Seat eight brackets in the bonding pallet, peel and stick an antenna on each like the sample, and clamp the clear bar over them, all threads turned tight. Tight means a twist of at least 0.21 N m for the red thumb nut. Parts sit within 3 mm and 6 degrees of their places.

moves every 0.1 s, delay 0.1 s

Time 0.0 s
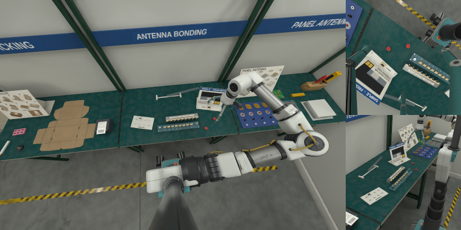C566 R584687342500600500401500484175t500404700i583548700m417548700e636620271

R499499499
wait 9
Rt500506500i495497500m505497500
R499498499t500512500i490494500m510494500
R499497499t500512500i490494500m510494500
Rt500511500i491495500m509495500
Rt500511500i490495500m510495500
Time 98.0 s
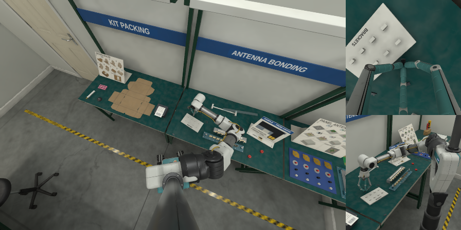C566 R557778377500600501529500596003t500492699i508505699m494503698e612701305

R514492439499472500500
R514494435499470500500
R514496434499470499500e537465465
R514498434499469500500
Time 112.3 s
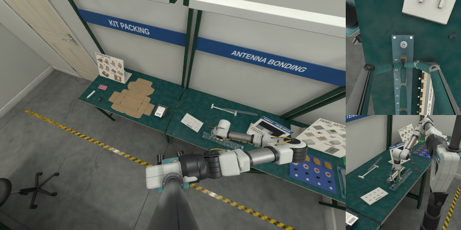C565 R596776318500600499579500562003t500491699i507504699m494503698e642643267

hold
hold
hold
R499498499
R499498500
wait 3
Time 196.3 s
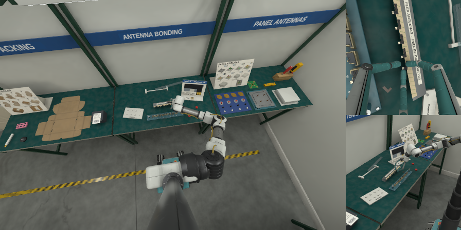C566 R500780407478590537551478583015t500486699i512507699m488507699e587702324

R500498498505500503500
Ri501500500
hold
hold
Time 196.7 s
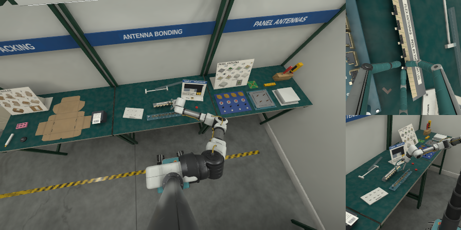C566 R500780407475587542551475582015t500486699i512506699m488507699e589704321

hold
hold
R500499499
R500500499
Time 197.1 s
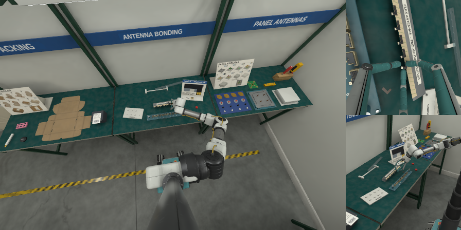C566 R500780407475587542552475582015t500486699i512507699m488507699e590704321

hold
R500501499
R500502498504500503500
R501503498509500505500
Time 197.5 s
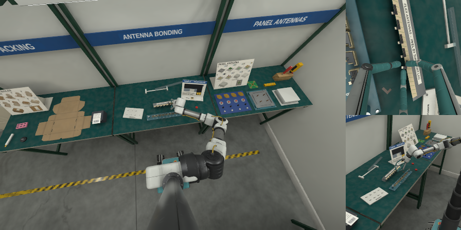C566 R500781407475587542552475582015t500486699i512507699m488507699e590704321

R503504497513500508500e519512478
R504504497515500509500e519515474
R504504498516499510500
R503504498515499509500
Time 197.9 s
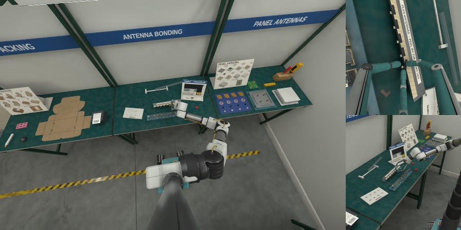C566 R501781408469579553554469578015t500486699i513506699m488507699e594708316

R503503498512499507500
Ri499501500
hold
hold
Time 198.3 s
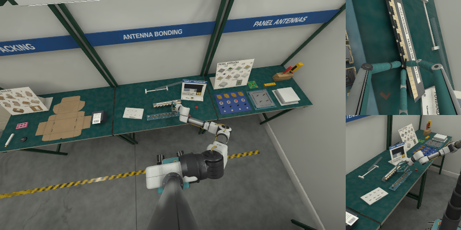C566 R501782408463570561556464575015t500486699i512507700m488507699e597713308

hold
R500499499
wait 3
R498498498499502500500i500499500
R497498498497504501500
